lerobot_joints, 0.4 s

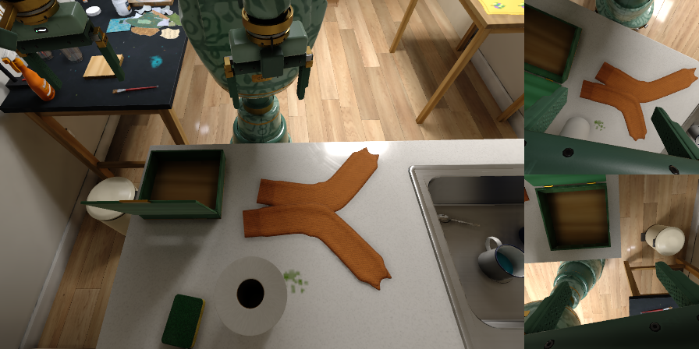R joints 6 139 -2 126 154 -76 45, 312 -359 334, 0 0 -100, 0 -100 0, 110. L joints 120 7 -102 89 -93 99 -133, 411 -25 317, 0 0 -100, 0 100 0, 110. Torso joints 442. Base. Camera 772 -84 662, -50 5 -87, 16 99 -3
{"right_j1.pos": 5.8, "right_j2.pos": 138.7, "right_j3.pos": -2.3, "right_j4.pos": 126.4, "right_j5.pos": 154.4, "right_j6.pos": -76.2, "right_j7.pos": 45.5, "right_grip.pos": 100, "left_j1.pos": 119.9, "left_j2.pos": 6.7, "left_j3.pos": -102.4, "left_j4.pos": 88.5, "left_j5.pos": -93.4, "left_j6.pos": 99.4, "left_j7.pos": -133.4, "left_grip.pos": 100, "t1.pos": 442.3, "forward.pos": 0.0, "left.pos": 0.0, "turn_left.pos": 0.0}

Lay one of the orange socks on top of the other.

{"right_j1.pos": 7.2, "right_j2.pos": 137.8, "right_j3.pos": -3.7, "right_j4.pos": 126.1, "right_j5.pos": 154.4, "right_j6.pos": -76.4, "right_j7.pos": 45.1, "right_grip.pos": 100, "left_j1.pos": 119.9, "left_j2.pos": 6.6, "left_j3.pos": -102.4, "left_j4.pos": 88.3, "left_j5.pos": -93.4, "left_j6.pos": 99.4, "left_j7.pos": -133.5, "left_grip.pos": 100, "t1.pos": 442.3, "forward.pos": 0.0, "left.pos": 0.0, "turn_left.pos": 0.0}
